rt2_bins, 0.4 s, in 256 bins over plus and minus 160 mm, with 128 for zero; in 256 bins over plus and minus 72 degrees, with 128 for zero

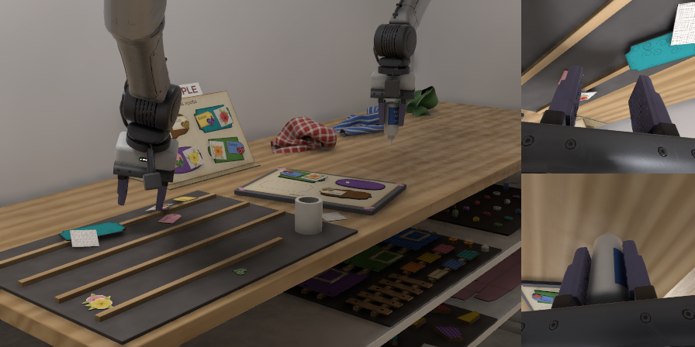R 93 -334 109, 0 0 -100, -92 -39 0, 31. L 211 339 75, 31 -12 -94, 76 62 17, 50. Base. Camera -656 1204 441, 57 -78 -26, -81 -59 0

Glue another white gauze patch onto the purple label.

0 128 128 128 128 128 128 179 150 189 117 115 128 151 118 128 128 128
